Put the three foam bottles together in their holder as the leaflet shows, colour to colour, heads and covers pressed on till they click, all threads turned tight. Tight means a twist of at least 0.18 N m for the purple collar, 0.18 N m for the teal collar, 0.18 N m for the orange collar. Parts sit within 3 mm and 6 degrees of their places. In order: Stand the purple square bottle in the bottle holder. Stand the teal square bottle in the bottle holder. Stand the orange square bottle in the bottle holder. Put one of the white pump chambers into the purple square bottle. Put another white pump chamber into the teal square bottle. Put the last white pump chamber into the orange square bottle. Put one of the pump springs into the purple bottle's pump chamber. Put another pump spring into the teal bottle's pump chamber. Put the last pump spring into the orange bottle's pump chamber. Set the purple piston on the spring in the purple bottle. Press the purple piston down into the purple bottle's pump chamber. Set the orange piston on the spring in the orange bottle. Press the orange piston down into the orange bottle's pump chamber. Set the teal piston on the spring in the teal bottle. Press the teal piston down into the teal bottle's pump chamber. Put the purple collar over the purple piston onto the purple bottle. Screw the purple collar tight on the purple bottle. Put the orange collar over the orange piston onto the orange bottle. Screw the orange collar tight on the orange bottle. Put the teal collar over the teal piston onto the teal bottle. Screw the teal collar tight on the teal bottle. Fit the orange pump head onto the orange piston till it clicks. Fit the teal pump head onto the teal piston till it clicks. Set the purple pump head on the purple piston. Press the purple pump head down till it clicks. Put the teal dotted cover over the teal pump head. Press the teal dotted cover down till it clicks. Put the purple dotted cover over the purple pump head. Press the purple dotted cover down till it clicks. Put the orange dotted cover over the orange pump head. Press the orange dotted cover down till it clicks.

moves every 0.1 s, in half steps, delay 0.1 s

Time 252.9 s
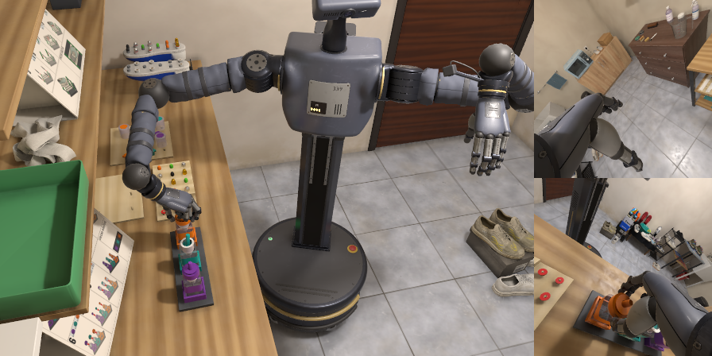C543 R437766492500600500599500514044t515517624i524576626m506576625r490540566l479540559e413699560 L624679466500600500515500599096t515512623i521394624m504394625r487393622l472396602e682677528

Rt501518497i499492498m500493498r500500499l500500499
Rt503534490i498484496m499486495r500500497l500500497
R500500500500508500500t504542485i498479494m499480493
R500500500500532500500t504539486m499481493r500500497
R500500500500558500500t503532490i498481495m500482494r500500497l501501498
